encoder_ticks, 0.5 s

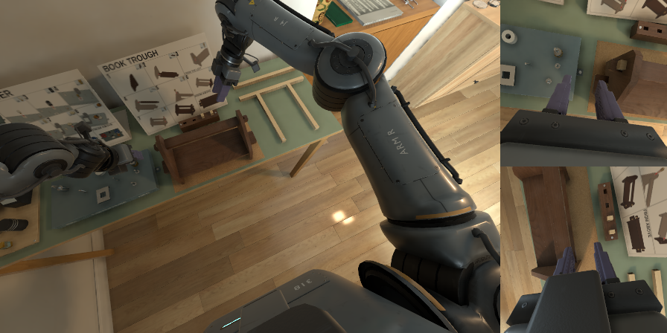R joints 101 9 -112 35 -70 47 35, 676 -100 232, 0 46 -89, 100 0 0, 34. L joints 116 45 -123 107 -58 -8 -32, 571 252 193, 42 -1 -91, -3 -100 0, 40. Torso joints 417. Base. Camera 209 -22 703, 33 -14 -93, -39 -92 0
3194,2145,769,2450,1252,2581,2448,34,3369,2556,648,3269,1385,1954,1689,40,417,0,0,2048

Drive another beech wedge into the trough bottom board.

3188,2169,806,2488,1241,2543,2452,34,3370,2562,647,3282,1382,1951,1696,40,417,82,21,2047
